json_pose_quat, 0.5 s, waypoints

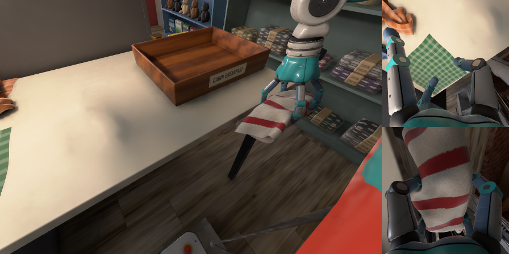R 247 -424 34, -25 0 -97, -68 71 17, 94, tips 0 -55 123, 54 0 123, 0 53 123, -55 0 123. L 536 177 221, 0 -1 -100, 1 -100 1, 45, tips 0 29 123, 92 0 112, 0 -29 123, -96 0 109. Base. Head -34 49. Camera 141 -44 295, 54 -37 -75, -56 -83 0
{"right": {"position": [0.247, -0.424, 0.034], "rotation": [0.116, 0.378, -0.917, -0.047], "gripper": 0.094, "thumb": [0.000, -0.055, 0.123], "index": [0.054, 0.000, 0.123], "middle": [0.000, 0.053, 0.123], "ring": [-0.055, 0.000, 0.123]}, "left": {"position": [0.536, 0.177, 0.221], "rotation": [0.003, 1.000, 0.006, -0.001], "gripper": 0.045, "thumb": [0.000, 0.029, 0.123], "index": [0.092, 0.000, 0.112], "middle": [0.000, -0.029, 0.123], "ring": [-0.096, 0.000, 0.109]}, "base": [0.000, 0.000, 0.000], "head": [-0.599, 0.851]}

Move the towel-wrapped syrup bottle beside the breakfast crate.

{"right": {"position": [0.277, -0.423, 0.040], "rotation": [0.098, 0.378, -0.920, -0.039], "gripper": 0.079, "thumb": [0.000, -0.036, 0.122], "index": [0.025, 0.000, 0.119], "middle": [0.000, 0.028, 0.120], "ring": [-0.028, 0.000, 0.120]}, "left": {"position": [0.535, 0.178, 0.221], "thumb": [0.000, 0.030, 0.123], "index": [0.096, 0.000, 0.108]}, "base": [0.000, 0.000, -0.001], "head": [-0.597, 0.851]}
